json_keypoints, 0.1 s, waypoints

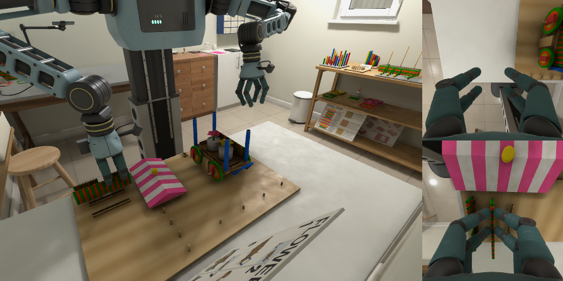R 335 -306 69, 0 0 -100, 100 -1 0, 1, tips 19 -9 130, 19 8 131, -19 9 131, -19 -9 131. L 325 199 161, 17 -1 -99, -1 -100 0, 38, tips 19 27 131, 19 -27 131, -19 -27 131, -19 27 131. Base. Camera 829 -360 429, -69 51 -51, 59 80 0
{"right": {"points": [334.6, -306.3, 188.5, 324.4, -306.4, 68.5, 345.8, -306.6, 68.6], "thumb": [18.6, -9.3, 130.2], "index": [18.6, 8.3, 130.8], "middle": [-18.6, 8.6, 130.9], "ring": [-18.6, -9.0, 130.8]}, "left": {"points": [304.4, 199.8, 279.5, 324.4, 170.1, 161.3, 325.0, 228.0, 161.1], "thumb": [19.0, 27.1, 131.1], "index": [18.6, -27.0, 131.3], "middle": [-18.6, -27.2, 130.7], "ring": [-18.6, 26.9, 131.0]}, "base": [0.0, 0.0, 0.000]}

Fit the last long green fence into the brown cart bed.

{"right": {"points": [384.4, -266.9, 218.4, 374.9, -253.9, 99.1, 393.2, -261.9, 98.4], "thumb": [18.6, -3.0, 127.4], "index": [18.6, -3.4, 125.3], "middle": [-18.6, -3.2, 125.3], "ring": [-18.6, 3.5, 124.9]}, "left": {"points": [304.0, 199.8, 279.3, 324.4, 170.6, 161.1, 325.0, 228.5, 161.1], "thumb": [19.0, 26.3, 131.2], "index": [18.6, -26.9, 131.3], "middle": [-18.6, -26.4, 130.7], "ring": [-18.6, 26.9, 130.9]}, "base": [-0.1, 0.1, 0.000]}
